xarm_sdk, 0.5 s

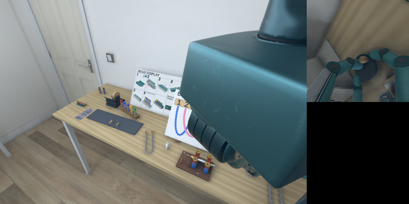R 294 -605 33, 47 -44 -76, -56 52 -65, 33, tips 0 2 146, 30 17 152, -32 18 152. Base. Camera -87 198 738, 79 -27 -56, -34 -94 -3
arm.set_servo_cartesian([294.1, -604.6, 32.6, -139.6, -0.3, -133.0])
arm.set_gripper_position(187)
arm.move_thumb(0.0, 2.2, 146.2)
arm.move_index(30.1, 17.4, 152.1)
arm.move_middle(-31.9, 18.4, 152.0)
base.move(0.0, 0.0, 0.0)

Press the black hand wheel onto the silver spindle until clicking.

arm.set_servo_cartesian([291.0, -611.3, 59.7, -139.3, -4.3, -131.5])
arm.set_gripper_position(104)
arm.move_thumb(0.0, 5.0, 144.1)
arm.move_index(10.0, 5.9, 143.4)
arm.move_middle(-11.0, 7.0, 144.3)
